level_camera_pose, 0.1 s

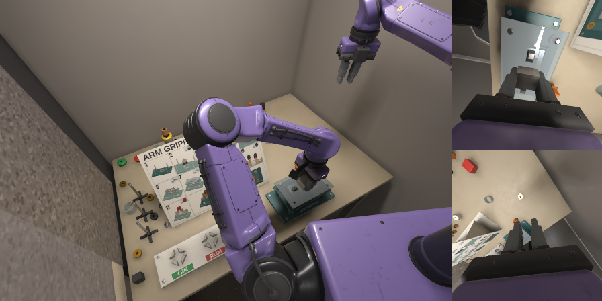R 369 394 620, 0 100 0, 99 0 -10, 21. L 235 645 380, 0 100 0, -44 0 90, 39. Base. Camera 747, -5 77 64, 100 7 0
R592599405500600500599500490021 L559661345500600500456500590039 B500500500

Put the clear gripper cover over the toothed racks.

L559663345500600500456500590029
